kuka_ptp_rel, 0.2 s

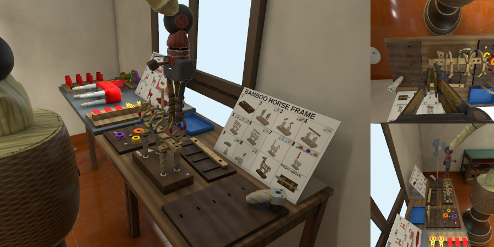R joints 18 3 35 101 0 41 -21, 495 -151 991, 0 0 -100, -5 100 0, 5. Torso joints 251. Base. Camera 109 -818 1320, 48 77 -42, 86 -52 2

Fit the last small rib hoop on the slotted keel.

PTP_REL {A1 0.08, A2 0.08, A3 0.27, A4 0.14, A5 0.00, A6 -0.49, A7 -0.08}
GRIP(0.0)
